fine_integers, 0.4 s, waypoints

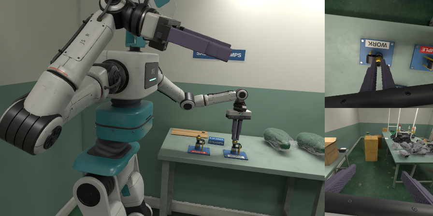R 398 -380 1303, 96 -1 -29, -4 -99 -11, 128. L 549 422 844, 0 0 -100, -96 -29 0, 12. Base. Camera 376 -888 1285, -20 95 -22, 98 21 5
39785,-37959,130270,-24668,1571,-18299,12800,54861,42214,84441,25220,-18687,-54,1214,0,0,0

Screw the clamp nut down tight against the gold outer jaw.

39793,-37944,130268,-24671,1571,-18298,12800,54848,42206,84349,14768,-27742,-52,10,-9,-2,-3
